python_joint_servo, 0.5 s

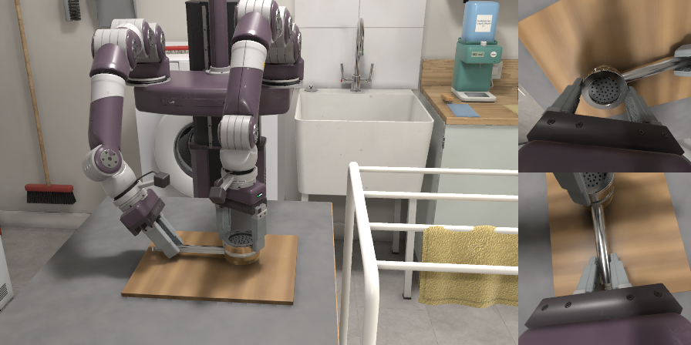R joints -7 79 0 63 52 47 57, 571 7 29, 0 58 -82, 100 1 1, 23. L joints -4 69 -2 72 0 41 155, 572 151 57, 0 0 -100, -49 -87 0, 76. Torso joints 832. Base. Camera 1508 302 574, -92 -11 -37, -11 99 -1
right.servo_j([-0.129, 1.371, 0.006, 1.095, 0.909, 0.816, 0.990])
right.gripper.move(0.023)
left.servo_j([-0.075, 1.196, -0.026, 1.257, -0.003, 0.717, 2.709])
left.gripper.move(0.076)
torso.move(0.832)
base.move(0.000, 0.000, 0.000)

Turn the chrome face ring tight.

right.servo_j([-0.129, 1.373, 0.005, 1.092, 0.906, 0.819, 0.991])
right.gripper.move(0.013)
left.servo_j([-0.073, 1.195, -0.023, 1.254, -0.003, 0.718, 2.507])
left.gripper.move(0.067)
